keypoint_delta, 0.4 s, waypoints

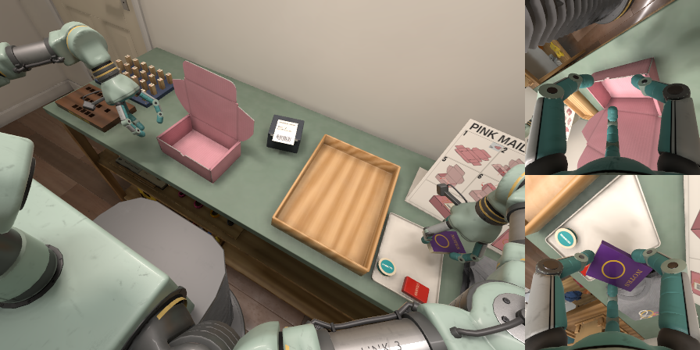R 496 562 233, 0 100 0, 100 0 -5, 62, tips 0 -37 146, 34 20 146, -35 20 146. L -311 518 550, 43 87 -25, -75 50 44, 62, tips 0 39 146, 34 -19 146, -34 -19 146. Base. Camera 680, 6 80 60, 100 -7 0

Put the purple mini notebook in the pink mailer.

R497498502516501499487500500t500509498i484495496m516494496 L497501502497503501504498498t500500500i500500500m500500500 B506566501
